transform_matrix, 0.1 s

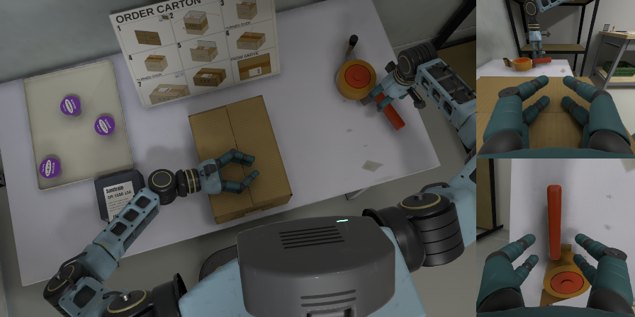R 429 -481 74, 0 0 -100, -22 98 0, 57, tips 19 -37 131, 19 36 131, -19 37 131, -19 -36 131. L 338 -44 151, -6 -98 -18, -100 7 0, 20, tips 18 18 131, 19 -18 131, -19 -18 130, -19 18 130. Base. Camera 95 69 1250, 24 -8 -97, -32 -95 0
right matrix: -0.975 -0.221 -0.004 0.429 -0.221 0.975 -0.001 -0.481 0.004 0.000 -1.000 0.074; gripper: 0.057; thumb: 0.019 -0.037 0.131; index: 0.019 0.036 0.131; middle: -0.019 0.037 0.131; ring: -0.019 -0.036 0.131
left matrix: -0.013 -0.998 -0.064 0.338 -0.175 0.066 -0.982 -0.044 0.984 -0.001 -0.176 0.151; gripper: 0.020; thumb: 0.018 0.018 0.131; index: 0.019 -0.018 0.131; middle: -0.019 -0.018 0.130; ring: -0.019 0.018 0.130
base: 0.000 0.000 0.000

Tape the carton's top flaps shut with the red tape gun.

right matrix: -0.975 -0.221 -0.004 0.429 -0.221 0.975 -0.001 -0.481 0.004 0.000 -1.000 0.071; gripper: 0.055; thumb: 0.019 -0.031 0.131; index: 0.019 0.031 0.131; middle: -0.019 0.031 0.131; ring: -0.019 -0.031 0.131
left matrix: -0.013 -0.998 -0.065 0.339 -0.174 0.066 -0.983 -0.043 0.985 -0.002 -0.174 0.150; middle: -0.019 -0.018 0.131; ring: -0.019 0.016 0.130
